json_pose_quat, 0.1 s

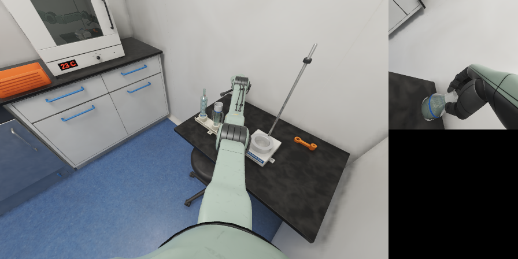R 1006 115 94, 47 -19 -86, 83 42 36, 24, tips 19 32 149, 32 74 150, 8 77 149, -14 49 72. Base. Camera 104 31 644, 64 27 -72, 39 -92 0
{"arm": {"position": [1.006, 0.115, 0.094], "rotation": [0.255, 0.535, 0.803, 0.052], "gripper": 0.024, "thumb": [0.019, 0.032, 0.149], "index": [0.032, 0.074, 0.150], "middle": [0.008, 0.077, 0.149], "ring": [-0.014, 0.049, 0.072]}, "base": [0.000, 0.000, 0.000]}

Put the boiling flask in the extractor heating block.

{"arm": {"position": [1.006, 0.115, 0.101], "rotation": [0.256, 0.535, 0.803, 0.053], "gripper": 0.010, "thumb": [0.021, 0.048, 0.145], "index": [0.030, 0.065, 0.147], "middle": [0.007, 0.070, 0.147], "ring": [-0.014, 0.050, 0.069]}}
